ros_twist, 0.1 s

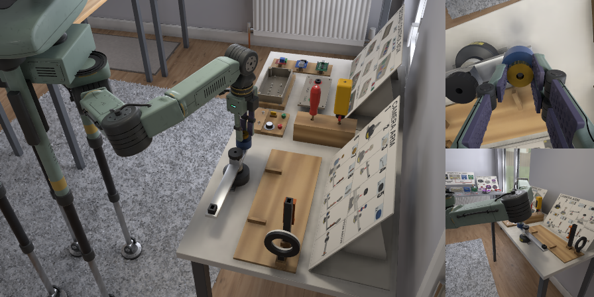R 674 -4 114, 0 0 -100, 48 88 0, 28. Base. Camera 810 -1052 975, -14 74 -66, 99 14 -5

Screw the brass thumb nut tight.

twist: {linear: {x: 0.002, y: -0.007, z: -0.001}, angular: {x: -0.03, y: 0.01, z: -2.09}}
gripper: {position: 0.022}
cmd_vel: {linear: {x: 0.000, y: 0.000}, angular: {z: 0.00}}
